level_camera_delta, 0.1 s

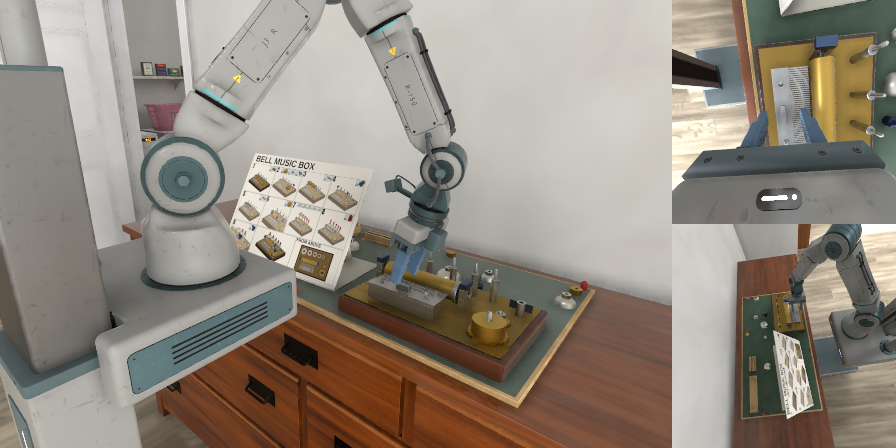R 132 336 736, -21 96 20, 68 -1 74, 46. Base. Camera 462, 0 31 95, 100 0 0

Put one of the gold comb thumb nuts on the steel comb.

R517479505501508501500 B500500500
